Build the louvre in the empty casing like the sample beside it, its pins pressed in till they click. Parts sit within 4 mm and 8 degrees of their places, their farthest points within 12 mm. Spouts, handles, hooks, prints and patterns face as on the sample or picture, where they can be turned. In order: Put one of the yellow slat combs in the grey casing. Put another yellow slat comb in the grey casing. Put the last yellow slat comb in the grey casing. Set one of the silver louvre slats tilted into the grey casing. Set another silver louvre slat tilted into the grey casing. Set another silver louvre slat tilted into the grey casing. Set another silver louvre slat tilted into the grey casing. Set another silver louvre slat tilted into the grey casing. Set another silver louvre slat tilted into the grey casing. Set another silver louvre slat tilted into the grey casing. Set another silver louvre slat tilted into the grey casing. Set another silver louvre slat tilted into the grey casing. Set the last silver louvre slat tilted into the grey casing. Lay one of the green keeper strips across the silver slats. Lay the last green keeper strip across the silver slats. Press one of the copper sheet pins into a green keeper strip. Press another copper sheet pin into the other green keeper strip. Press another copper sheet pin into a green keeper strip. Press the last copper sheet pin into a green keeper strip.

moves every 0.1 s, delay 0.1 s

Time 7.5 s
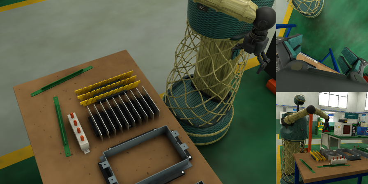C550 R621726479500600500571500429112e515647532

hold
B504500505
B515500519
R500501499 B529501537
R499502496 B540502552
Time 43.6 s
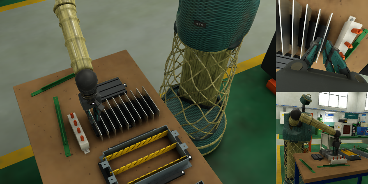C550 R454771444501600499410500457017e426670553

hold
R500500500
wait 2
R501500499
hold
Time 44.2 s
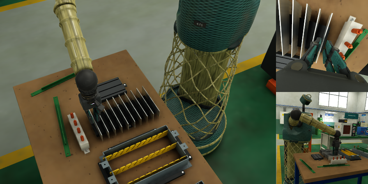C550 R454771444500600499410500457017e426670553

hold
hold
R501505500
R502510499
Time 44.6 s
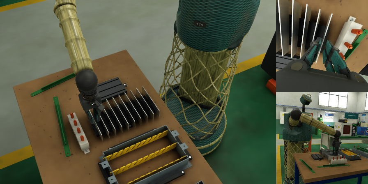C550 R454771444500600499410500457017e426670553

R502512499
R501510499500501501500
R501505499
R501501500
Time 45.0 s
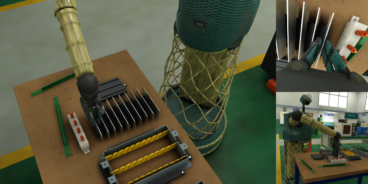C550 R455776443500600499410499457017e426672551

hold
R500500500500500500483
hold
hold
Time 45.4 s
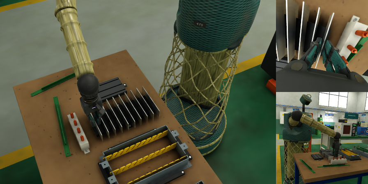C550 R455776443500600499410499457009e426672551

R501499500
R501498500
R501493500
R500486500e498498506
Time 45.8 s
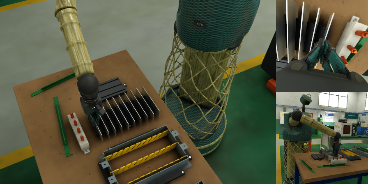C550 R455776443500600499410499457002e426672551

R500477500e498494508
R502471498
R512470487498500505500
R523476474496500509500
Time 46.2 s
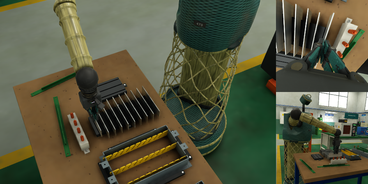C550 R455766442499600498409498458002e426669553

R531486465495500513500
R534497461494500514500
R535502460494500514500
R535503461494500514500
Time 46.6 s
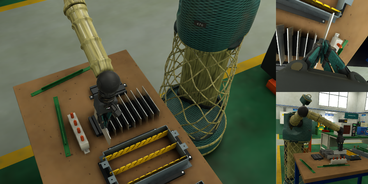C550 R468761427480598491412478459002e435661538

R535502460493500515500
R536502460493500515500
R536502460494500515500e543501452
R535503461494501515500e546504453
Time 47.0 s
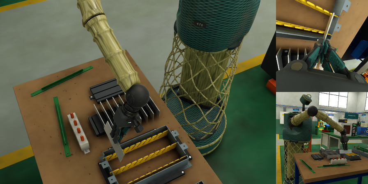C550 R484762410460590483419456462002e451657516

R531504463494501514500e547504457
R528504465494500513500
R519506474495500509500
R508507484497500505500
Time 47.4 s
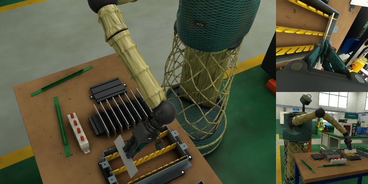C550 R497764394443579477428438467002e471659497

R501505493
R500501499499499501500
hold
hold
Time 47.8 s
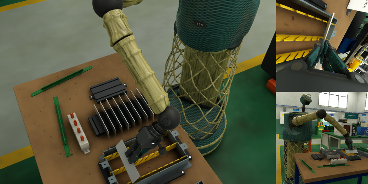C550 R497766391440576475431435468002e476661493

R499502500
R497505500
R496506499500499500500
R495507498
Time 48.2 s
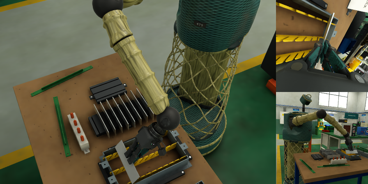C550 R497767391440576475431435468002e476661493

R492510497498498499500
R489513497497498499500
R488514496
R489514495
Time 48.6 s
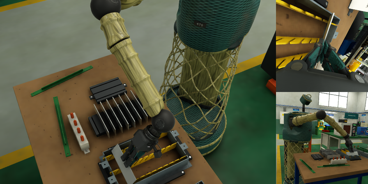C550 R492772390442576472431435468002e474664494

R491513495
R492511497
R495505498
hold
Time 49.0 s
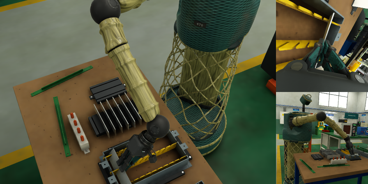C550 R488777388442576472431435468002e473669493

hold
hold
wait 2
R501499501
hold
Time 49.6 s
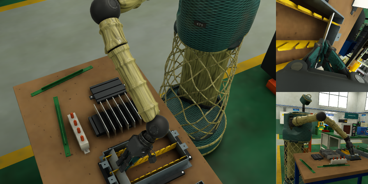C550 R488777388442576472431435468002e473669493

hold
hold
R500500500500500500510
R500500500500500500503
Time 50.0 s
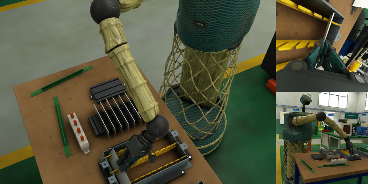C550 R488777388442576472431435468003e473669493

R503496501
R508489504
R510482512501500498500
R508477524503500495500
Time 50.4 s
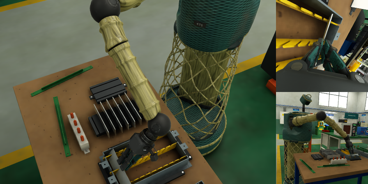C550 R491774389442576472431436468008e473667493

R498479535504500491503
R485487542506500487500
R476496546507500485504
R473500546508500485500
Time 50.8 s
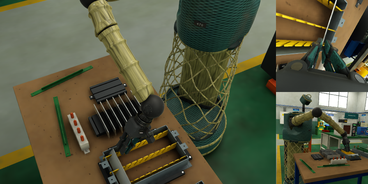C550 R488767405454586477422449463012e462659505

R472501546508500485500
R472500545508501485500e457508551
R472501545508501485504
R471502546508500485500
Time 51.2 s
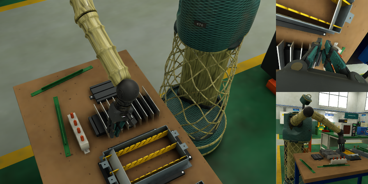C550 R476767424474596486413471459015e443660526

R472502544508500485500
R475503541507500486500
R481505533506500489500
R487508521504500493500
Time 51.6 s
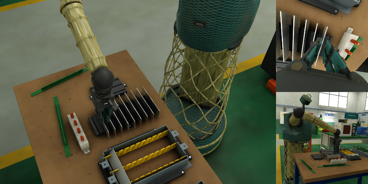C550 R465768442495600496410494457016e429664547

R493507510503500496500
R498504504
hold
hold
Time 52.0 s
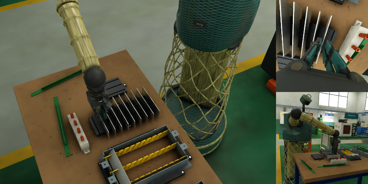C550 R462771446500600499410500457016e426667553

hold
R500506500
R500512500
R500513500
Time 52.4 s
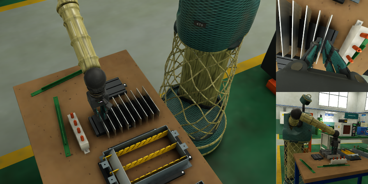C550 R462772447500600499410500457016e426668553

R500510500
R500506500
hold
hold
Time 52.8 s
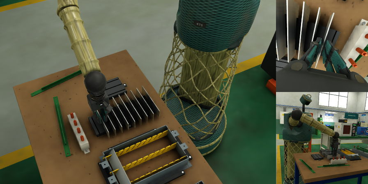C550 R462776447500600499410500457016e426670551

R501499500499500500484
hold
hold
hold
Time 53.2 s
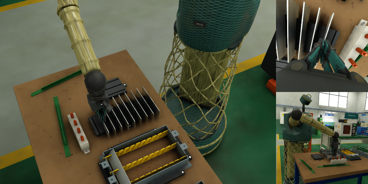C550 R462776447500600498410499457002e426670552

R501499500
R501493500
R500486500
R500477500
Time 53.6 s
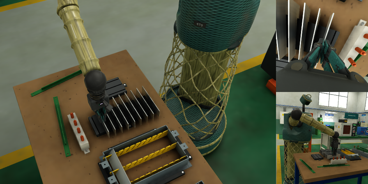C550 R462774447500600498410499457002e426669552

R503471497500500501500e501490503
R512471487499500505500
R521476475497500509500
R530486465495500512500
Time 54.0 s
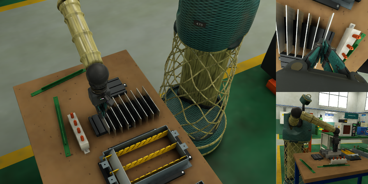C550 R465763443496600497410495457002e427664552

R534496461494501514500
R534501460494501515500
R533502460493500515500
R534503460493500515500
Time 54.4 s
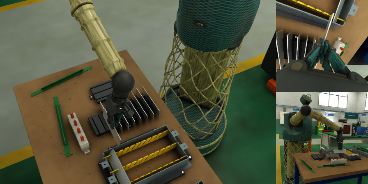C550 R479761426475596489413473459002e440657532

R535502460493500514500e542497450
R535502460493500514500e544500452
R534503460493500515500e548502453
R531504463494500514500e549503457
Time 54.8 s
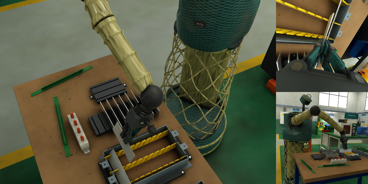C550 R494762409455587481421451463002e458655510

R527505466495500512500e545506463
R518505474496500509500
R508507484497500506500
R501504493
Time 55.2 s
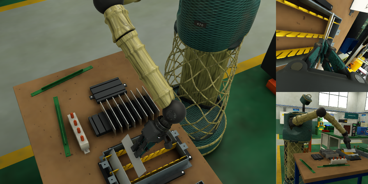C550 R504765396442578476430437467002e476657494

R500501498
hold
hold
hold
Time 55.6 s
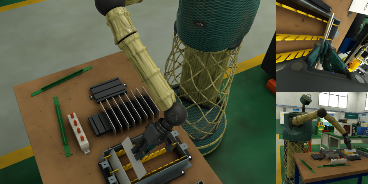C550 R504765394441577475430436468002e479658492

R500500501
R499501501
R498503500499499500500
R496505498
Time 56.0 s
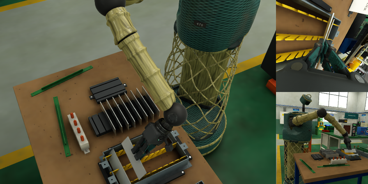C550 R503766395441577475431436468002e478658492

R495506497
R493508497499499500500
R491511497498498499500
R489514497498498499500
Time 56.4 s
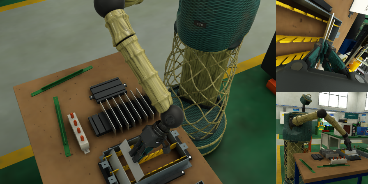C550 R501769393442576473431436467002e477660492

R488514496
R489514495
R491512495
R494508497
